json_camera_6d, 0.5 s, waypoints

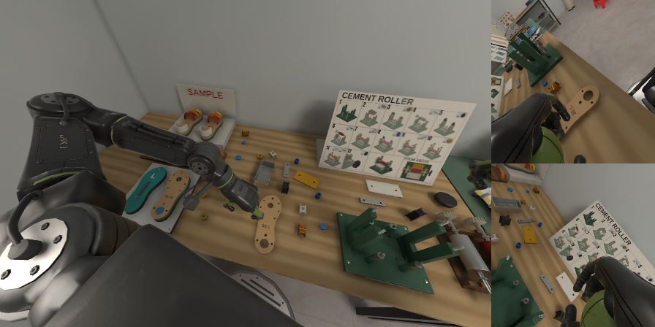R 472 65 321, 1 67 75, -21 -73 65, 10, tips 17 29 106, 17 65 108, 7 44 74, -10 40 66, -21 39 60. L -9 156 504, -3 65 76, -94 -28 21, 35, tips 15 -12 111, 15 -81 111, 6 -43 74, -10 -40 66, -21 -39 59. Base. Head 29 49. Camera 537, 0 -66 -75
{"right": {"position": [0.472, 0.065, 0.321], "rotation": [-0.978, 0.160, -0.133, -0.208, -0.729, 0.652], "gripper": 0.010, "thumb": [0.017, 0.029, 0.106], "index": [0.017, 0.065, 0.108], "middle": [0.007, 0.044, 0.074], "ring": [-0.010, 0.040, 0.066], "little": [-0.021, 0.039, 0.060]}, "left": {"position": [-0.009, 0.156, 0.504], "rotation": [-0.352, 0.703, -0.618, -0.936, -0.284, 0.210], "gripper": 0.035, "thumb": [0.015, -0.012, 0.111], "index": [0.015, -0.081, 0.111], "middle": [0.006, -0.043, 0.074], "ring": [-0.010, -0.040, 0.066], "little": [-0.021, -0.039, 0.059]}, "base": [0.000, 0.000, 0.000], "head": [0.500, 0.851]}

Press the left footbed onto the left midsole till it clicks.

{"right": {"position": [0.473, 0.066, 0.321], "rotation": [-0.978, 0.160, -0.134, -0.208, -0.729, 0.652], "gripper": 0.011, "thumb": [0.017, 0.029, 0.106], "index": [0.018, 0.065, 0.107], "middle": [0.007, 0.044, 0.074], "ring": [-0.010, 0.040, 0.066], "little": [-0.021, 0.039, 0.060]}, "left": {"position": [0.069, 0.172, 0.508], "rotation": [-0.237, 0.728, -0.643, -0.971, -0.181, 0.154], "gripper": 0.035, "thumb": [0.015, -0.013, 0.110], "index": [0.015, -0.081, 0.111], "middle": [0.006, -0.044, 0.073], "ring": [-0.010, -0.040, 0.065], "little": [-0.021, -0.039, 0.059]}, "base": [0.000, 0.000, 0.000], "head": [0.498, 0.850]}
